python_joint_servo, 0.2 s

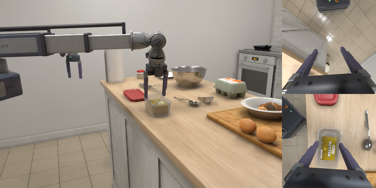R joints 66 144 144 12 -93 73, 367 -769 76, 17 14 -98, 66 -75 1, 72. L joints -25 114 129 0 -90 25, 634 -101 71, 0 0 -100, 0 100 0, 80. Torso joints 720. Camera -563 -1151 352, 87 42 -26, 43 -90 -4
right.servo_j([1.159, 0.144, 0.144, 0.215, -1.631, 1.272])
right.gripper.move(0.072)
left.servo_j([-0.433, 0.114, 0.129, -0.001, -1.571, 0.433])
left.gripper.move(0.080)
torso.move(0.720)

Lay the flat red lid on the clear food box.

torso.move(0.732)
